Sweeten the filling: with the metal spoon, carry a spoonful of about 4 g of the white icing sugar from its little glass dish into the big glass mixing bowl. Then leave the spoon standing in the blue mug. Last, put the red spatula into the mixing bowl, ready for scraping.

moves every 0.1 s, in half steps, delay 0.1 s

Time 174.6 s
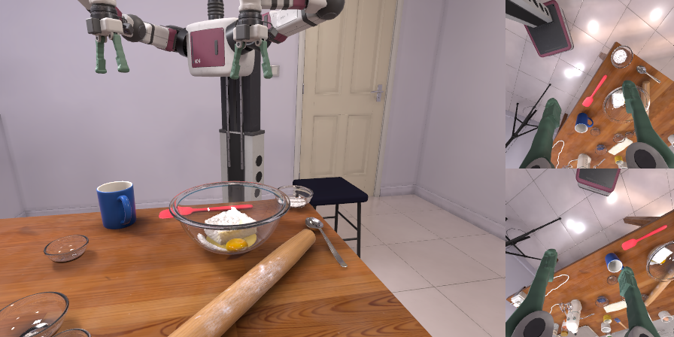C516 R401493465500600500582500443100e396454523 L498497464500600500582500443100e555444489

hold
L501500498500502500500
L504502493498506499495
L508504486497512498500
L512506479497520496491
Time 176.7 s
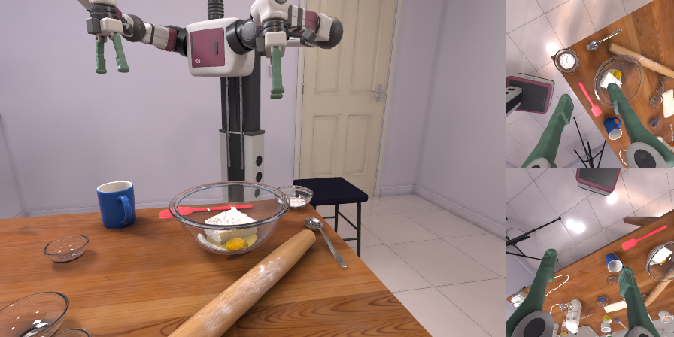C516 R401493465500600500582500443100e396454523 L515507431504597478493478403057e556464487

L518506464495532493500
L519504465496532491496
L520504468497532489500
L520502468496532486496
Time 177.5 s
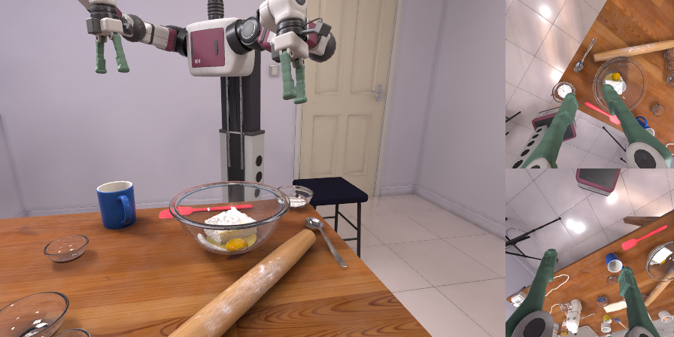C516 R401493465500600500582500443100e396454523 L524509416506595471444479420042e550474484

L520502468495532488500
L520502468497532489495
L520502468498532487500
L520504468496532486496
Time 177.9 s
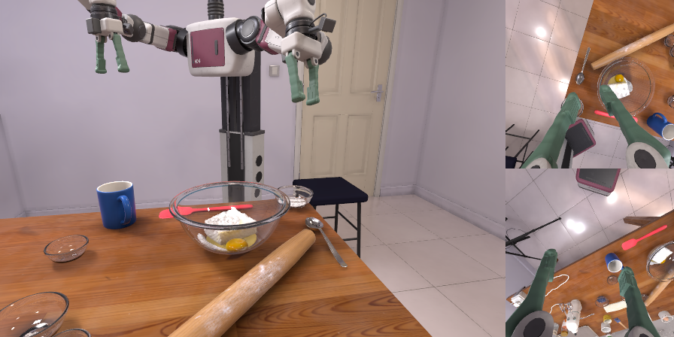C516 R401493465500600500582500443100e396454523 L529510408507594468424484437033e547476482

L518502467496532486500
L520502468496532486496
L520502468496532486500
L520502468498532487497
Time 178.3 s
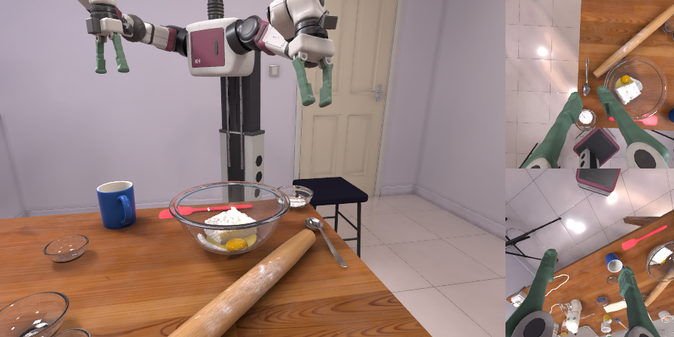C516 R401493465500600500582500443100e396454523 L533511401508593464410491458026e543478479

L519502470497530489500
L517502473497526489500
L512500479498520492500
L507498488498512495500
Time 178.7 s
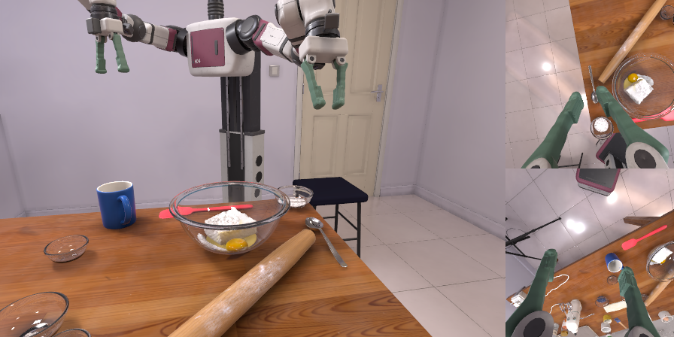C516 R401493465500600500582500443100e396454523 L537511394507592461402498478023e538478476

L503500495499506497500
L501500498
L500498500498500499500
hold
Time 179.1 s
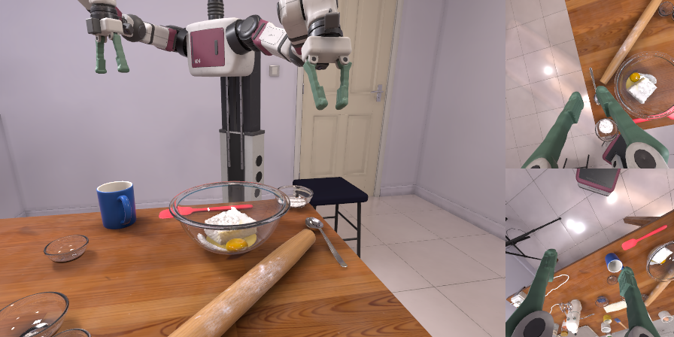C516 R401493465500600500582500443100e396454523 L538511393507591460402500483023e536478475

hold
R500502500 L500504500
R499510502e500512500 L500512500e500510500
R499522502e500524500 L500522500e500522500
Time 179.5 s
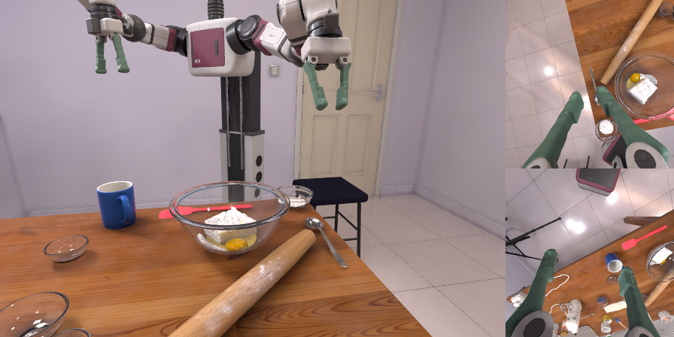C516 R401493465500600500582500443100e396454523 L538512393507591460402500482023e536478475

R500532500e500532500 L500532500e500532500
R500540500e500540500 L500540500e500538500
R500546500e500546500 L500546500e500542500
R500546500e500544500 L500544500e500542500
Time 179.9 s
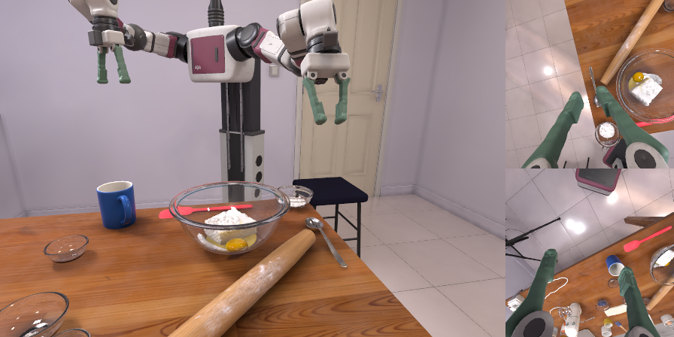C516 R401501465500600500582500443100e396462523 L538520393507591460402500482023e536485475

R500540500e500540500 L499540502e500540500
R499538502e500538500 L501538503e500538500
R499536502e500536500 L502534501e500536500
R500538500e500538500 L500536500e498538499
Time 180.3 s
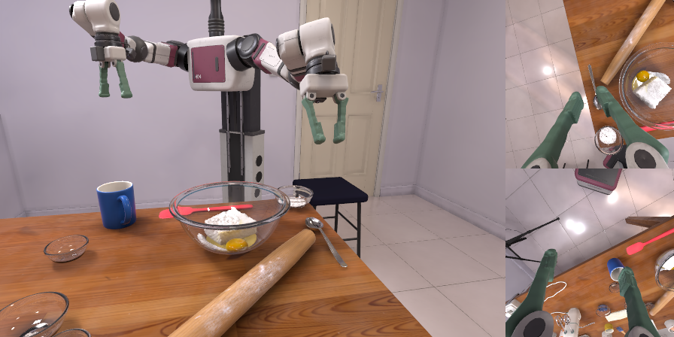C516 R401511465500600500582500443100e396471523 L538529393507591460402500482023e536494475

R500538500e500540500 L500540500e498540499
R500538500e500540500 L499538502e500540500
R500540500e500540500 L499538502e500540500
R499540502e500540500 L500540500e498540499
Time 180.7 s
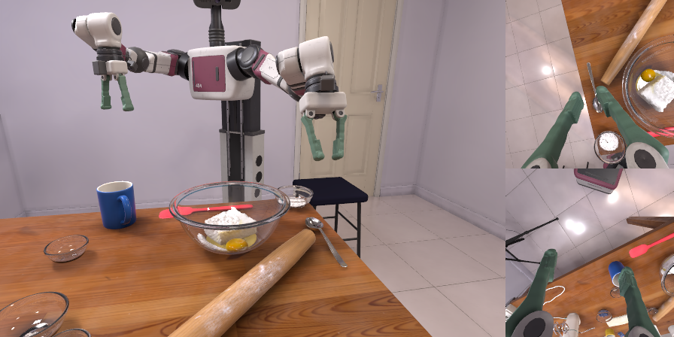C516 R401519465500600500582500443100e396480523 L538538393507591460402500482023e536503475

R499538502e500538500 L500538500e498538499
R500538500e500538500 L500536500e500538500
R500538500e500538500 L500536500e500538500
R500536500e500538500 L499538502e500538500
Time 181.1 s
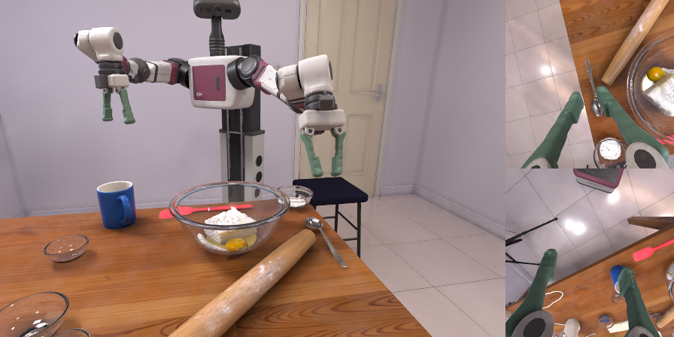C516 R401528465500600500582500443100e396489523 L538547393507591460402500482023e536511475

R500536500e500538500 L499538502e500538500
R499538502e500538500 L500538500e500538500
R499538502e500538500 L500536500e498536499
R500534500e500534500 L500532500e500534500
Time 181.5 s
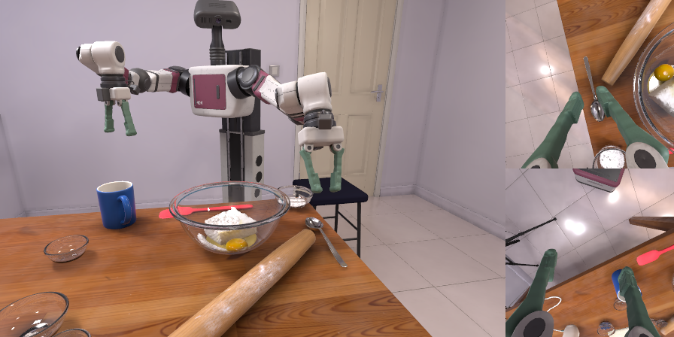C516 R401537465500600500582500443100e396497523 L538555393507591460402500482023e536520475

R500530500e500532500 L500530500e501534498
R500524500e500526500 L500524500e501532498
R499514502 L499516502e501522498
hold
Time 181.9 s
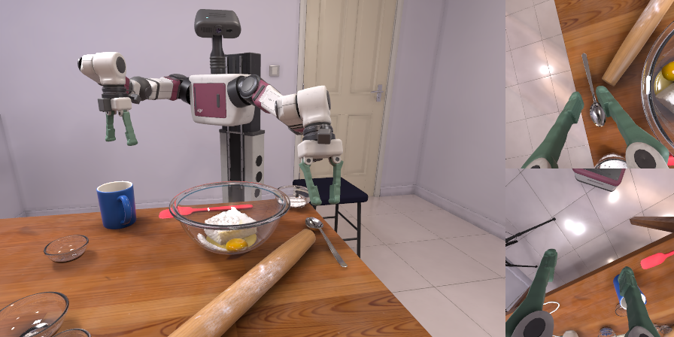C516 R401543465500600500582500443100e396504523 L538562393507591460402500482023e536528475

hold
R502502501
hold
hold
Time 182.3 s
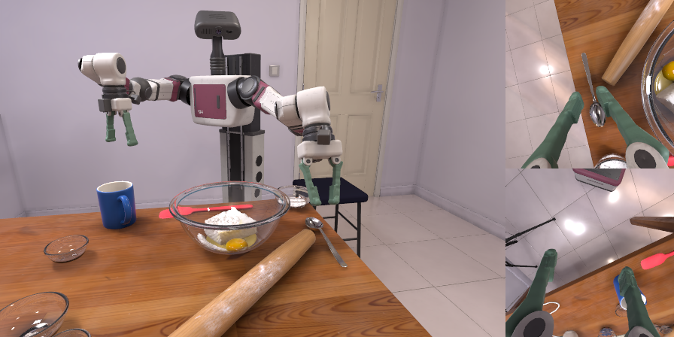C516 R401543465500600500582500443100e396505523 L538562393507591460402500482023e536528475

L502508497
L503514495
L500524491
L501534487
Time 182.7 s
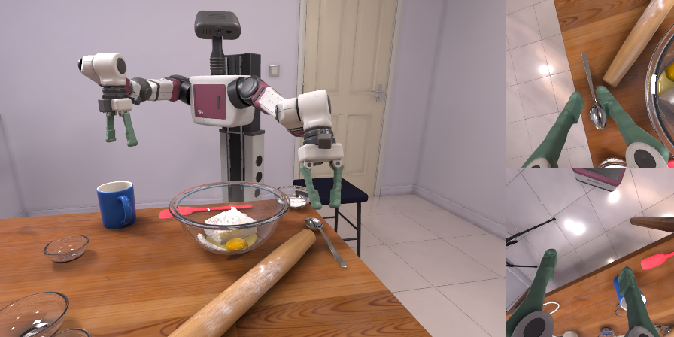C516 R401543465500600500582500443100e396505523 L538564392507591460402500482023e535529474

L504538484
L504540484
L502536488
L500532491
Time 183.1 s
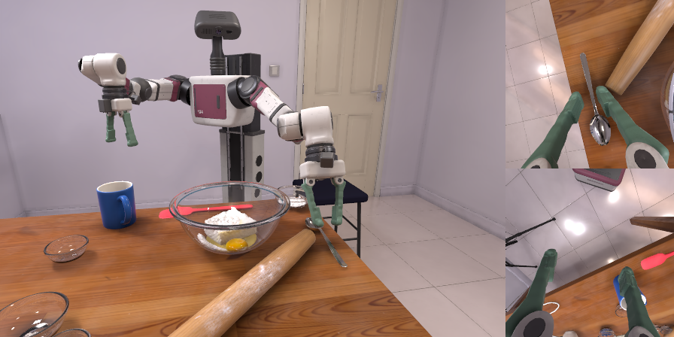C516 R401543465500600500582500443100e396505523 L539573389507591460402500482023e529531472

L501526494
L501522494
L500516496
L499508497
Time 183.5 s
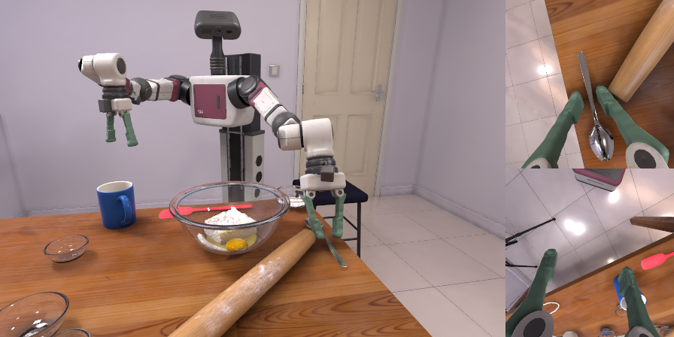C516 R401543465500600500582500443100e396505523 L539578387507591460402500482023e524531470

L500504500
hold
hold
hold
L500500500
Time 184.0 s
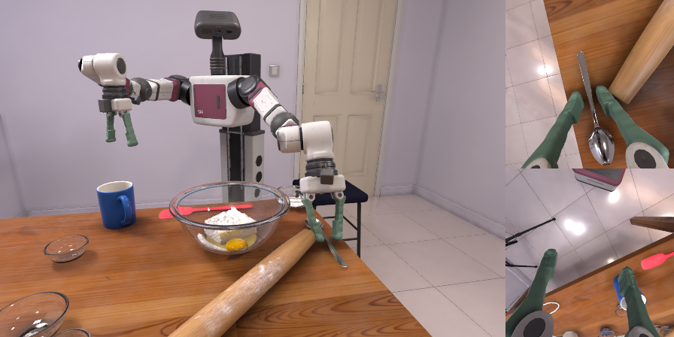C516 R401543465500600500582500443100e396505523 L539579387507591460402500482023e523531470

L500502500
L500502500
L500502500
L500502500
L500504500
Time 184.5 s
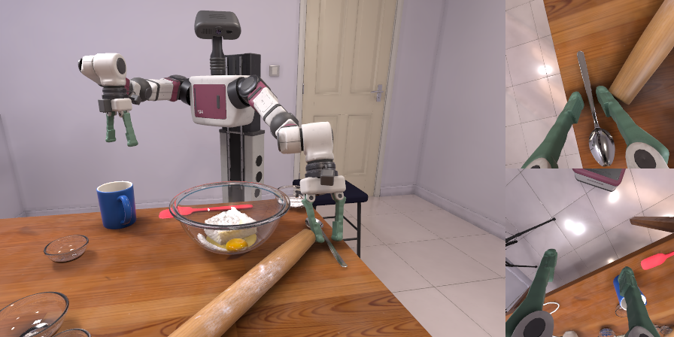C516 R401543465500600500582500443100e396505523 L539580387507591460402500482023e523531470

hold
L500502500
L500502500
L499504502
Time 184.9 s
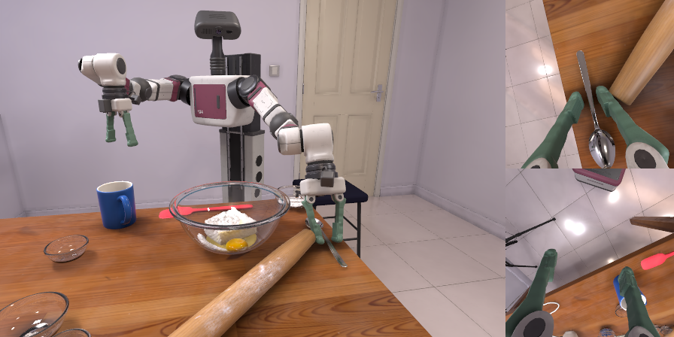C516 R401543465500600500582500443100e396505523 L539580387507591460402500482023e523531470

hold
L500504500
L500504500
hold
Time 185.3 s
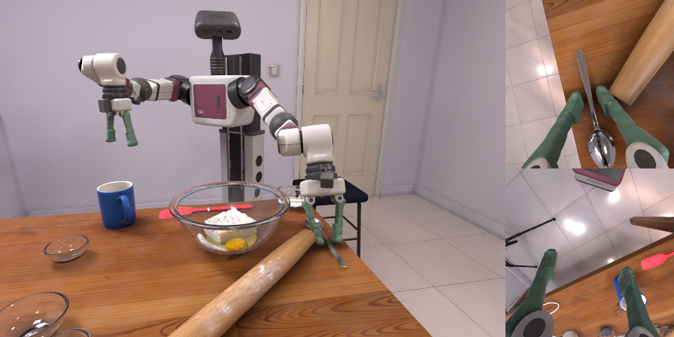C516 R401543465500600500582500443100e396505523 L539581387507591460402500482023e522532470

L500506500502500501500
L500508500502500501497
L500510500500500500496
L501502498500500500508
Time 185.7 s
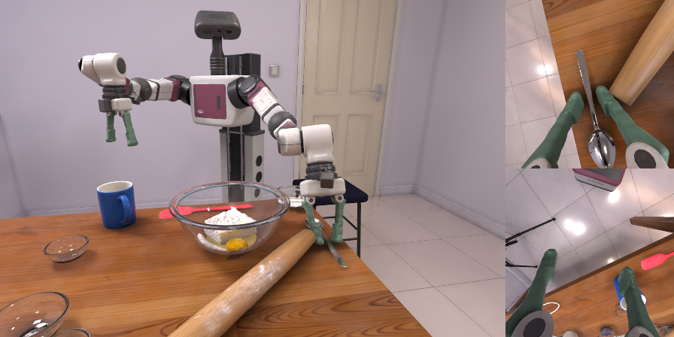C516 R401543465500600500582500443100e396505523 L539581387507591460402500482023e522531469

hold
hold
hold
hold
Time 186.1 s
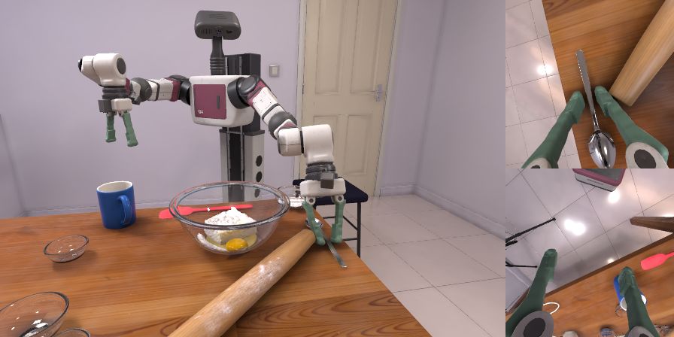C516 R401543465500600500582500443100e396505523 L539581387507591460402500482021e522531469

hold
L500502500500500500490
L500502500500500500490
L499502502500500500490
hold
L502502501502500501483
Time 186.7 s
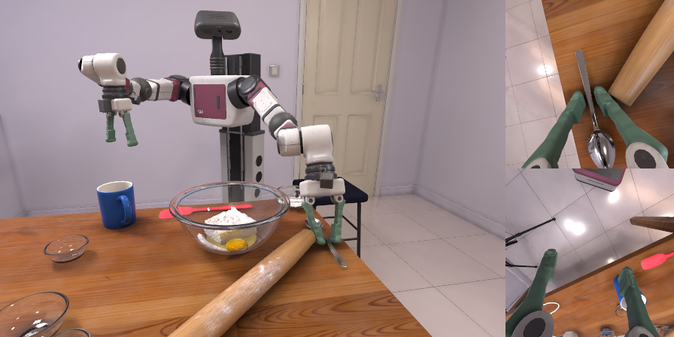C516 R401543465500600500582500443100e396505523 L539581387507591460402500482013e522532470

hold
L500500500
hold
hold
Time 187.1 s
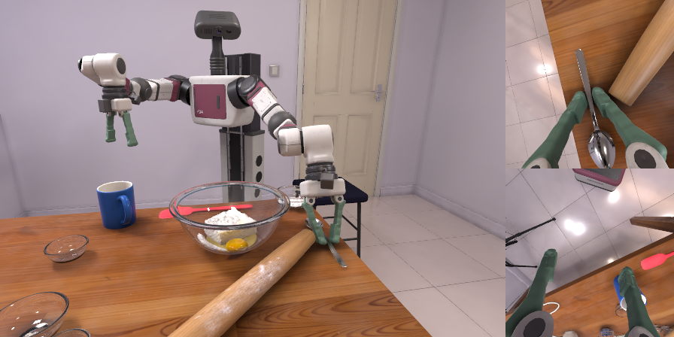C516 R401543465500600500582500443100e396505523 L539581387507592461402500482010e521531469

hold
hold
hold
hold
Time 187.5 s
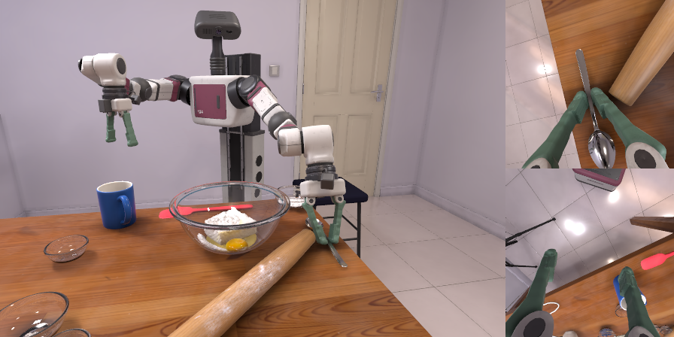C516 R401543465500600500582500443100e396505523 L539581387507592460402500482007e522531469

L500494500
L500488500
L501476503498500499500
L501462507494500499500
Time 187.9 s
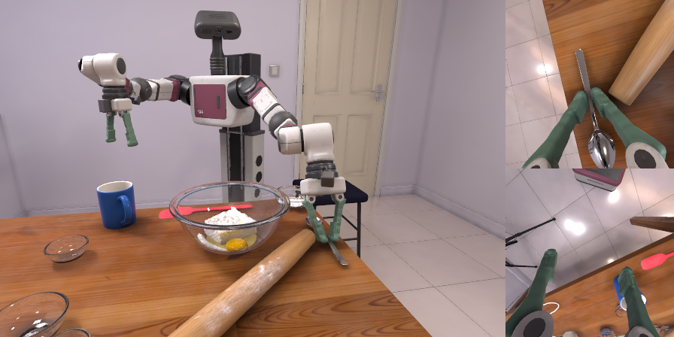C516 R401543465500600500582500443100e396505523 L539580387507592460402500482006e522531469

L501452514488498498500
L500446521481498497500
L497446526472498496500
L494448531468498496500
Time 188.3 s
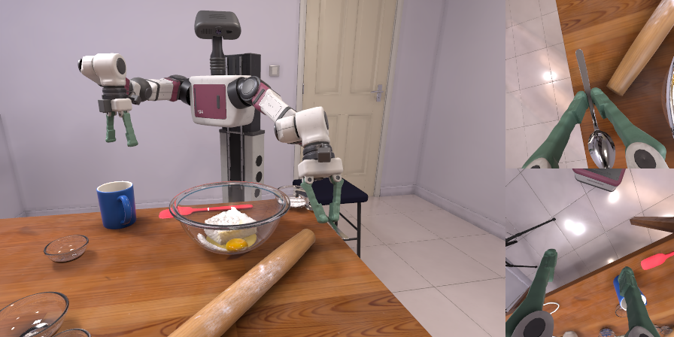C516 R401543465500600500582500443100e396505523 L539569390511586449402501481006e536534477

L495448534466498495500
L495448534467498493500
L495452534467498493500
L495456534466498495500
